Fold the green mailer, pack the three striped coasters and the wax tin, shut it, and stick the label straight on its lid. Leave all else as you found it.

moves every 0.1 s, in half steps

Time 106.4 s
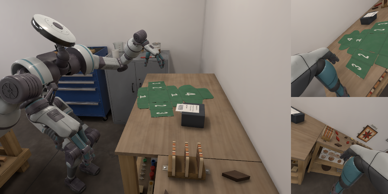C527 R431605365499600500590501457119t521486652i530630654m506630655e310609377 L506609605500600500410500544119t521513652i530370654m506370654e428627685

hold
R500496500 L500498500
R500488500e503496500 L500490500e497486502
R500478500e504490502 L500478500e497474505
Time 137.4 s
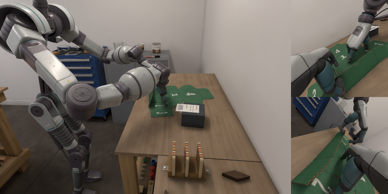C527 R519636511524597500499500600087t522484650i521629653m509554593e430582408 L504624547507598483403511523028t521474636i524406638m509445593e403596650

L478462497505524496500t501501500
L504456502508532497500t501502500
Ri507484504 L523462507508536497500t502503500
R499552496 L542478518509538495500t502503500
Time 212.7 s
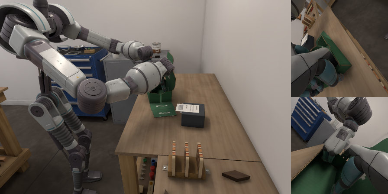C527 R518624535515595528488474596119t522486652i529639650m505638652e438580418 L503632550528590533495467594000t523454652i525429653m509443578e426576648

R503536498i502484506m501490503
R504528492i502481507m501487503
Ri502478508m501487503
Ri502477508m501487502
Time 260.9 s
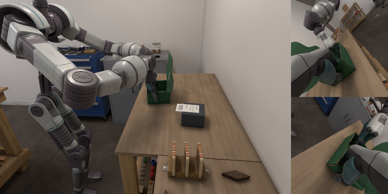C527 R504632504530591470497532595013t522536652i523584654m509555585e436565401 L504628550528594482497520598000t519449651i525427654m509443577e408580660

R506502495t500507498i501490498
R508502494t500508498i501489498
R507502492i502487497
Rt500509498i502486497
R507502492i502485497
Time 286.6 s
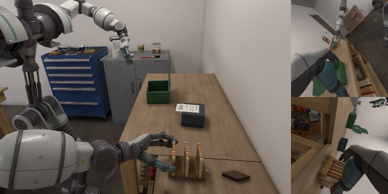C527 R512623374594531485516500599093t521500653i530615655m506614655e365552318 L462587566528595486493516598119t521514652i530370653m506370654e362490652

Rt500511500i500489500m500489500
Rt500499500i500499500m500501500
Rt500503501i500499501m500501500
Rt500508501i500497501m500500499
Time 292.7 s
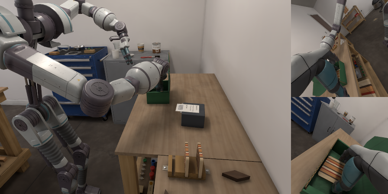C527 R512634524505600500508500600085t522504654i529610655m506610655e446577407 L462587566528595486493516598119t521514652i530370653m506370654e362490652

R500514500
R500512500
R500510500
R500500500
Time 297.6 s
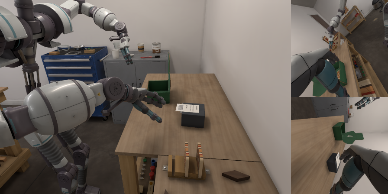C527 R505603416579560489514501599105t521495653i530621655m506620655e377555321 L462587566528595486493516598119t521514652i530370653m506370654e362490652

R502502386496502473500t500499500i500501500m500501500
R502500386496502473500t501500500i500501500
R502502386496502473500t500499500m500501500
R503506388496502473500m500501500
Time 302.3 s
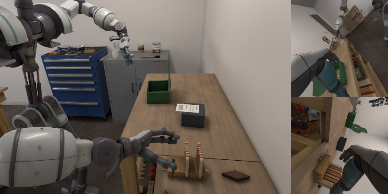C527 R514619375594531485516500599106t521495653i530622655m506622655e363554318 L462587566528595486493516598119t521514652i530370653m506370654e362490652

R552528492
R546514494m500499500
R527502496
hold
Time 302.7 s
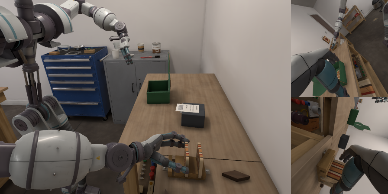C527 R523623373594531485516500599104t521495653i530620655m506621655e373556320 L462587566528595486493516598119t521514652i530370653m506370654e362490652

hold
Rt500503500i500498500m500499500
R500500500t500506500i500495500m500495500
Rt500509500i500492500m500492500
Rt500510500i500490500m500489500
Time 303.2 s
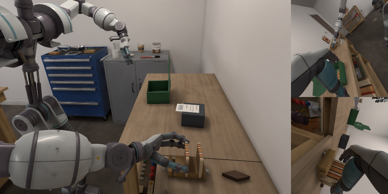C527 R523623373594531485516500599094t522501653i530615655m506616655e373556320 L462587566528595486493516598119t521514652i530370653m506370654e362490652

Rt500511500i500489500m500489500
Rt500501500i500499500m500501500
Rt500505501i500499501m500501500
Rt500509501i500497501m500501500
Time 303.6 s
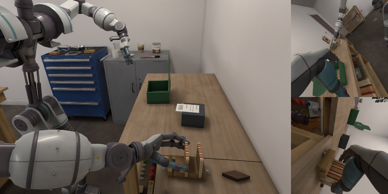C527 R523623373594531485516500599088t522504653i530611655m506612655e373556320 L462587566528595486493516598119t521514652i530370653m506370654e362490652

Rt500511501i500494501m500498500
Rt500509500i500493500m500497500
hold
hold
R500472500
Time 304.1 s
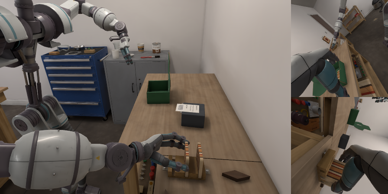C527 R523623373594531485516500599086t521505653i530611655m506612655e372556320 L462587566528595486493516598119t521514652i530370653m506370654e362490652

R497442500i500494500
R493416501
R482412507
R472404517502500503500
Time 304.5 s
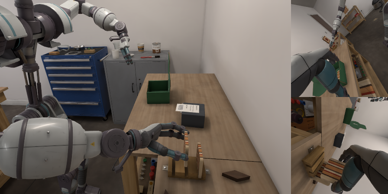C527 R522608374594531484516500599086t521505653i530611655m506612655e369547317 L462587566528595486493516598119t521514652i530370653m506370654e362490652

R465406533501500507500
R468432559501498514500
R472462584503498520500
R478484601504498527500e542468505
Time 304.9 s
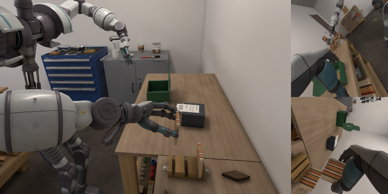C527 R515594385591539485516500599086t521505653i530611655m506612655e369535315 L462587566528595486493516598119t521514652i530370653m506370654e362490652

R480494613504496530500
R481496617505496532500
R478498617505498532500
R478500617505498532500
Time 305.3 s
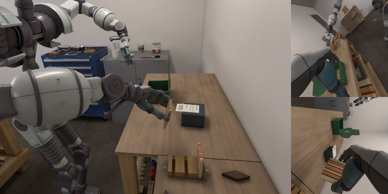C527 R510594408580559488514501599086t521505653i530611655m506612655e381533318 L462587566528595486493516598119t521514652i530370653m506370654e362490652

R478498617504496530500
R481498617504496530500
R481498617505496532500
R482500616505498532500e591494547
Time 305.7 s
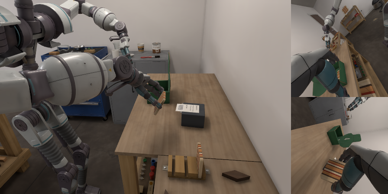C527 R505595433566575491512501599086t521505653i530611655m506612655e398533325 L462587566528595487493516598119t521514652i530370653m506370654e362490652

R481500615504498530500e592492555
R480500616504498530500e591494560
R480500616504496530500e589496564
R482500616504496530500e589498570
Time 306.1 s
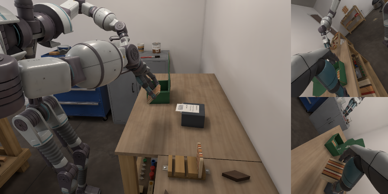C527 R500595457548588494510501599086t521505653i530611655m506612655e418531337 L462587566528595487493516598119t521514652i530370653m506370654e362490652

R484502615506498531500e585500575
R490502616505498529500e583502582
R495506616504498527500e579506590
R504510617504498525500e576512595
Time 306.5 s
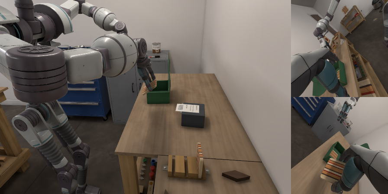C527 R497596478531595497509501600086t521505653i530611655m506612655e435532355 L462587566528595487493516598119t521514652i530370653m506370654e362490652

R512516615503498523500e570516600
R524522614502498519500e565522604
R534522611502500516500e557522608
R537528608503500513500e552526610
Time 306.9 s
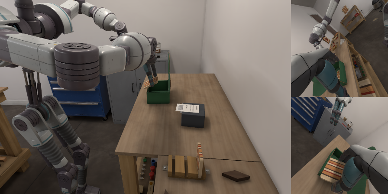C527 R501601505513599498507501600086t521505653i530611655m506612655e449536377 L462587566528595487493516598119t521514652i530370653m506370654e362490652

R542532604502500512500e543528612
R538554587502500509500e530540599
R534580562502500506500e515552577
R528604532e503562552
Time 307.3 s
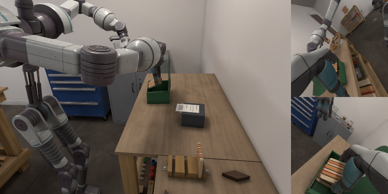C527 R508612523505600499507500600086t521505653i530611655m506612655e456543398 L462587567528595486493516598119t521514652i530370653m506370654e362490652

R522610508e492562532
R515582496
R503540495t502509500
R502508496
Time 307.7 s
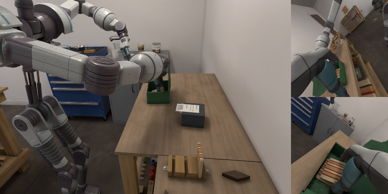C527 R512628525505600500507500600086t521505653i530611655m506612655e455553403 L462587566528595486493516598119t521514652i530370653m506370654e362490652

hold
hold
hold
hold
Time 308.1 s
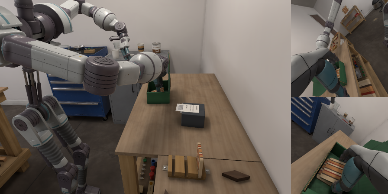C527 R511628525506600500507500600086t523505653i530611655m506612655e455553402 L462587566528595486493516598119t521514652i530370653m506370654e362490652

hold
Rt499509501
hold
R502500499
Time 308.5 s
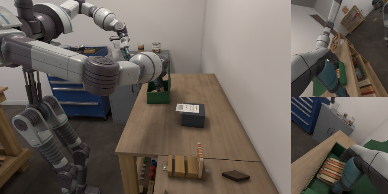C527 R511628525506600500507500600086t522505654i530611655m506612655e455553402 L462587566528595486493516598119t521514652i530370653m506370654e362490652

hold
hold
R500506500
R500510500
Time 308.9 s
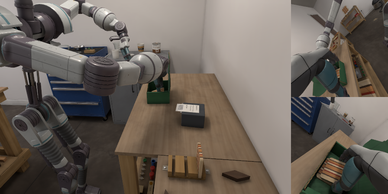C527 R512629524506600500507500600086t521505654i530611655m506612655e455553402 L462587566528595486493516598119t521514652i530370653m506370654e362490652

R500512500
R500512500
R500512500
R499512498
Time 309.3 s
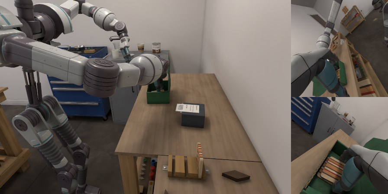C527 R512631524505600500507500600086t521505654i530611654m506612655e454555403 L462587566528595486493516598119t521514652i530370653m506370654e362490652

R500512500
R500514500
R500514500
R500512500
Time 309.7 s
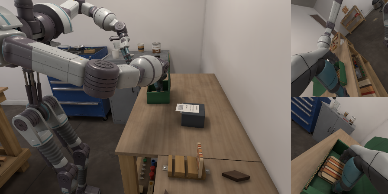C527 R512633524506600500507500600086t521505654i530611654m506612655e454556403 L462587566528595486493516598119t521514652i530370653m506370654e362490652

R500500500
hold
hold
hold
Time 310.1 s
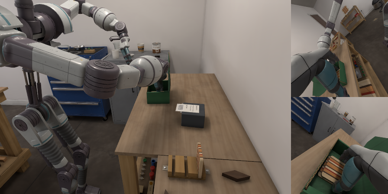C527 R512633525506600500507500600086t521505654i530611654m506612655e454556403 L462587566528595486493516598119t521514652i530370653m506370654e362490652

Rt502509500
hold
hold
hold
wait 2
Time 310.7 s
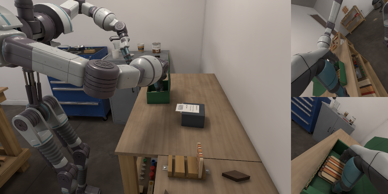C527 R512633524506600500507500600086t522505653i530611654m506612655e454556403 L462587566528595486493516598119t521514652i530370653m506370654e362490652

hold
Rt500507500i499495500
Rt500503500i500498500m500499500
Rt500499500i500501500m500501500
hold
Rt500499500i500501500m500501500
Ri500501500m500502500
Rt500498500i500503500m500503500
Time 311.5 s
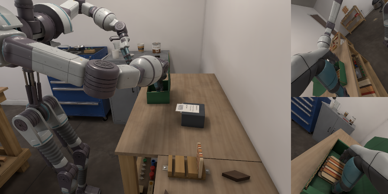C527 R512633524506600500507500600089t522503653i530613654m506613655e454556403 L462587566528595486493516598119t521514652i530370653m506370654e362490652

Rt500496500i500504500m500504500
Ri500504500
hold
R499494498i500501500
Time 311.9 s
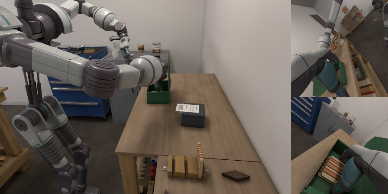C527 R512633524506600500507500600097t522500653i530617654m506617655e454556403 L462587566528595486493516598119t521514652i530370653m506370654e362490652

R499458498t499499500
R498414497
R483394485500500497500e507436464
R468402466499500496500e500436442
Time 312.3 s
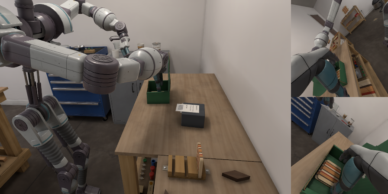C527 R511619523507600500507500600098t521499653i530617654m506617655e455548399 L462587566528595486493516598119t521514652i530370653m506370654e362490652

R463422440498502491500e486446419
R464446416499502486500e473460402
R477468398499500480500e461468393
R493482388497500477500t500499500i500501500m500501500
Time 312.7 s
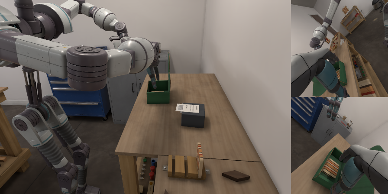C527 R504606508518598499508500600098t521499653i530617654m506617655e450539379 L462587566528595486493516598119t521514652i530370653m506370654e362490652

R502494386496502475500
R507496387496502475500
R507500387496502475500e438492409
R509498386496502475500t500499500i500501500m500501500e433492413
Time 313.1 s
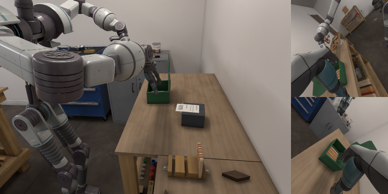C527 R506605484535593496510501600100t521497653i530618654m506618655e438537359 L462587566528595486493516598119t521514652i530370653m506370654e362490652

R507498387497502474500e430494415
R507500387497502474500m500501500e425498419
R507502387494502474500
R510498387494502474500i500501500m500501500
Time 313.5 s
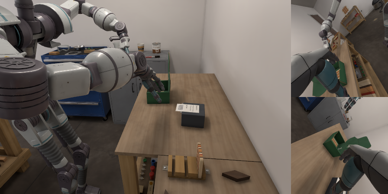C527 R508604460552585494511501599102t521497653i530619654m506619655e422536342 L462587566528595486493516598119t521514652i530370653m506370654e362490652

R508502389497502474500
R508502389497502474500t500499500m500501500
R509500386496502473500
R509500386496502473500i500501500m500501500e415496450
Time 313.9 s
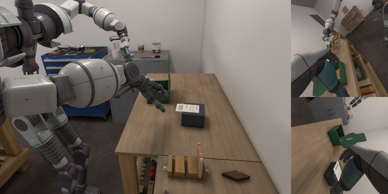C527 R510604439565575491512501599103t521496653i530620654m506620655e404538329 L462587566528595486493516598119t521514652i530370653m506370654e362490652

R509500386496502473500
R510500387497502474500t500499500m500501500
R510502387496504475500
R510500387494504474500m500501500
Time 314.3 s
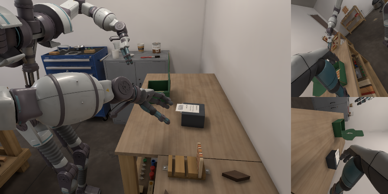C527 R513603413580559488514501599105t521495653i530621654m505620655e387537320 L462587566528595486493516598119t521514652i530370653m506370654e362490652

R510500387496502473500
R510502387496502473500t500499500i500501500m500501500
R511504389496502473500
R511508392497502474500
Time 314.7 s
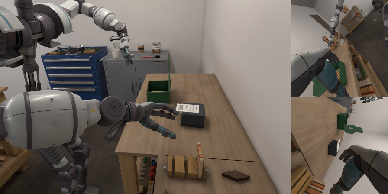C527 R516602390589543486515500599107t521494653i530622654m505621655e372540316 L462587566528595486493516598119t521514652i530370653m506370654e362490652

R510528410498502478500
R510550433498502484500
R509552457497502490500
R507528479
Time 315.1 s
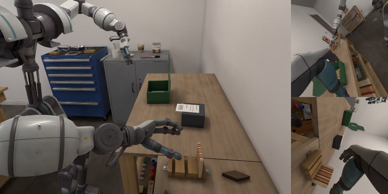C527 R517610374594532485516500599108t521493653i530622654m505621655e366549317 L462587566528595486493516598119t521514652i530370653m506370654e362490652

hold
hold
R498500501
hold
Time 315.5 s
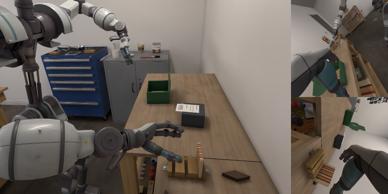C527 R518611374594531484516500599108t521493653i530622654m505621655e365551317 L462587567528595486493516598119t521514652i530370653m506370654e362490652

hold
hold
hold
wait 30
R522528498t500501500i500499500
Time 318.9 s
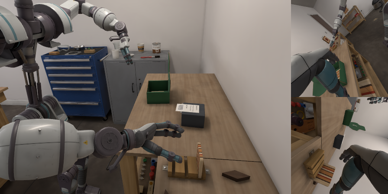C527 R518611374594531484516500599108t521493653i530622654m505621655e365551317 L462587566528595486493516598119t521514652i530370653m506370654e362490652

R543554494500502500500
R555562492
R557546491t500501500i500499500m500499500
R552526492
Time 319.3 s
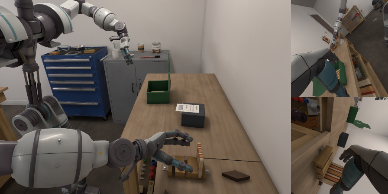C527 R528621372594531484517500599106t521495653i530621654m505621655e375557322 L462587566528595486493516598119t521514652i530370653m506370654e362490652

R543514494500502500500e544500514
R527502496e527496509
hold
hold
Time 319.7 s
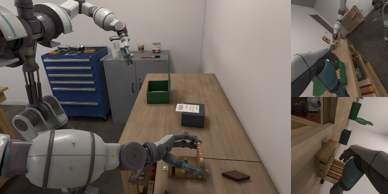C527 R534623371594531483518500598104t521495653i530620654m505621655e381557324 L462586566528595486493516598119t521514652i530370653m506370654e362490652

Rt500502500i500498500m500499500
Rt500506500i500494500m500495500
R500500500t500509500i500491500m500492500
Rt500510500i500490500m500490500
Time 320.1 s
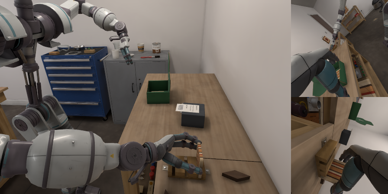C527 R534623371594531483518500598094t521501653i530615654m506616655e381557324 L462587566528595486493516598119t521514652i530370653m506370654e362490652

Rt500511500i500489500m500489500
Rt500501500i500499500m500490500
Rt500503500i500498500m500501499
Rt500508501i500497501
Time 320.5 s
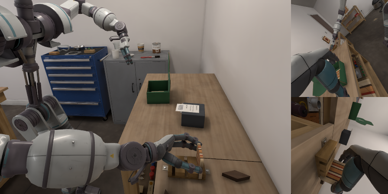C527 R534623371594531483518500598085t522503653i530610654m505609655e381557324 L462587566528595486493516598119t521514652i530370653m506370654e362490652

Rt500512501i500495501m500502500
Rm500499500
Ri500493500m500496500
Ri500492500
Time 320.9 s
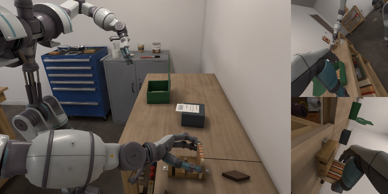C527 R534623371594531483518500598084t522506654i530610655m505611654e380558324 L462587566528595486493516598119t521514652i530370653m506370654e362490652

hold
Rt500509500i500493500
hold
hold
R500502500
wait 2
R500474500
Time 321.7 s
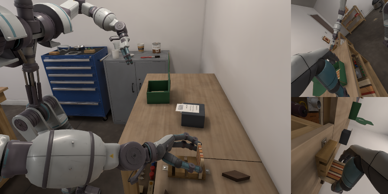C527 R534623371594531482518500598083t522506654i530609655m505611654e380558324 L462587566528595486493516598119t521514652i530370653m506370654e362490652

R498444501
R496420501t500507500i500495500m500497500
R487414503i500496500m500496500
R476408511501498502500t500504500i500496500m500495500
